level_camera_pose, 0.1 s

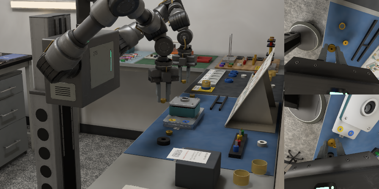R 81 446 1498, 0 100 0, 97 0 24, 25. L 200 463 1871, 0 100 -1, 94 0 -34, 25. Base. Camera 566, 0 28 96, 100 0 0
R520612625500600500597500524025 L550616718500600499594500466025 B500500500

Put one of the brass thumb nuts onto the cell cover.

R527609635500600500582500557020 L550616718500600499594500466020
